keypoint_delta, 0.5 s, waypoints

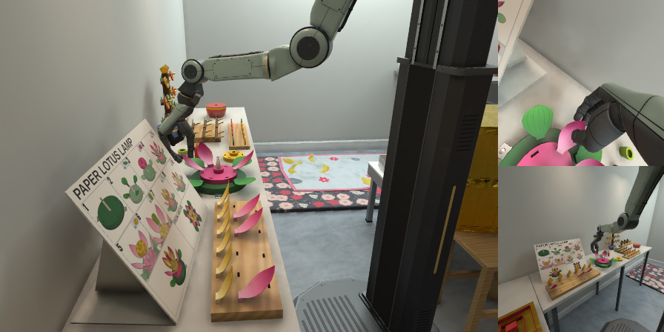R -207 417 1095, 28 96 3, -96 28 -4, 17, tips 19 38 148, 30 74 150, 9 74 149, -14 49 74. Base. Camera 517, 0 38 92, 100 0 0

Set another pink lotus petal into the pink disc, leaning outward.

R504446464507494532502500515t500500501i500501500m500500500r500499506 B500500500
